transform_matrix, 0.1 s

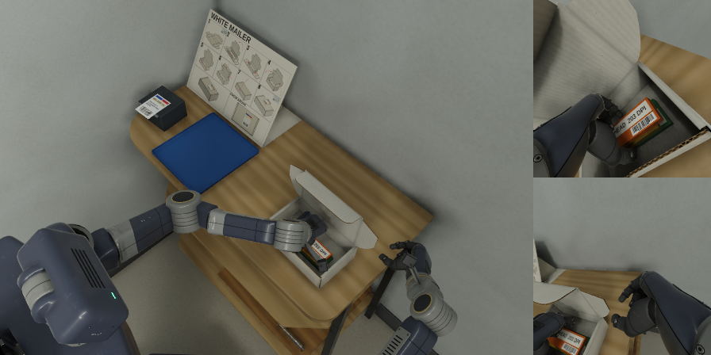R 660 -247 1027, 1 74 -67, 100 -2 0, 13, tips 15 27 124, 16 67 125, 7 43 74, -10 41 66, -21 39 59. L 600 -46 891, 0 21 -98, -100 3 0, 41, tips 14 -8 125, 15 -85 125, 7 -44 68, -10 -42 59, -22 -40 54. Base. Camera 94 -414 2019, 41 43 -80, 73 -68 0
right matrix: 0.011 1.000 0.012 0.660 0.669 -0.017 0.743 -0.247 0.743 0.000 -0.669 1.027; gripper: 0.013; thumb: 0.015 0.027 0.124; index: 0.016 0.067 0.125; middle: 0.007 0.043 0.074; ring: -0.010 0.041 0.066; little: -0.021 0.039 0.059
left matrix: -0.026 -1.000 0.005 0.600 -0.978 0.027 0.208 -0.046 -0.208 0.001 -0.978 0.891; gripper: 0.041; thumb: 0.014 -0.008 0.125; index: 0.015 -0.085 0.125; middle: 0.007 -0.044 0.068; ring: -0.010 -0.042 0.059; little: -0.022 -0.040 0.054
base: 0.000 0.000 0.000

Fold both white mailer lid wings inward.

right matrix: 0.011 1.000 0.013 0.660 0.670 -0.017 0.742 -0.247 0.742 0.000 -0.670 1.026; thumb: 0.015 0.028 0.124; index: 0.015 0.067 0.125; ring: -0.010 0.041 0.065; little: -0.021 0.039 0.060
left matrix: -0.027 -1.000 0.005 0.600 -0.978 0.027 0.208 -0.047 -0.208 0.001 -0.978 0.891; gripper: 0.042; thumb: 0.015 -0.007 0.124; index: 0.015 -0.086 0.125; middle: 0.007 -0.044 0.073; ring: -0.010 -0.042 0.063; little: -0.022 -0.040 0.057
